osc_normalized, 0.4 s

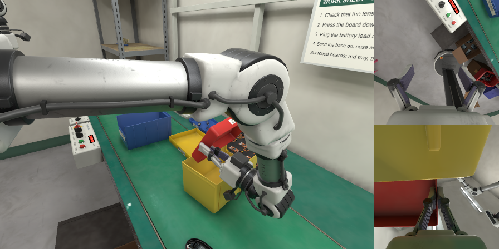R 487 -476 210, 51 84 20, -86 52 0, 2. L 564 247 374, 0 0 -100, 0 -100 0, 96. Camera -9 -546 531, 87 22 -44, 24 -97 -1

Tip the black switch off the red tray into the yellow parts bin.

[-0.004, -0.008, -0.002, 0.022, -0.012, 0.000, 1.00, 0.000, 0.000, 0.000, 0.000, 0.000, 0.000, -1.00]
